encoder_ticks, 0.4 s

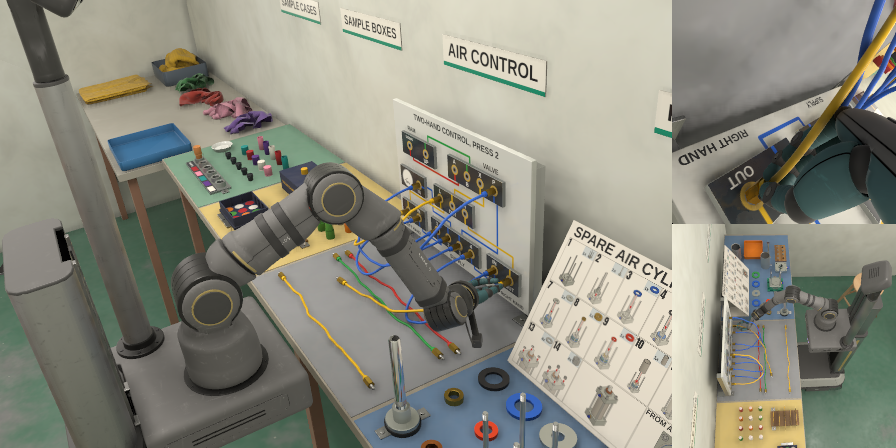R joints 6 57 -11 98 -55 -63 -75, 629 -20 86, 99 -4 -11, 0 94 -34, 0, tips 14 32 103, 18 45 104, 4 45 104. Torso joints 581. Base. Camera -82 -921 881, 34 81 -48, 89 -44 -12
2117,2693,1921,3163,1423,1330,1199,0,14,32,103,18,45,104,4,45,104,581,0,0,2048

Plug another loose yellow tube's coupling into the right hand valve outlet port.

2118,2687,1921,3173,1429,1324,1189,7,13,27,104,18,51,105,4,53,105,581,0,0,2048
